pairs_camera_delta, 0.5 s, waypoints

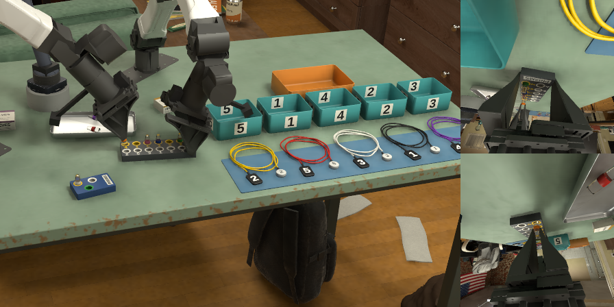R -235 -41 1659, 58 64 51, -19 -51 84, 10. L -87 -21 1684, -45 80 40, 18 52 -83, 59. Camera 882, 5 -85 -52

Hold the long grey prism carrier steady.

R: position x=+6 y=+4 z=+4 rotation rx=-2.8 ry=-6.4 rz=+10.2 grip=-10 | L: position x=+0 y=+0 z=+0 rotation rx=+0.0 ry=+0.0 rz=+0.1 grip=-10
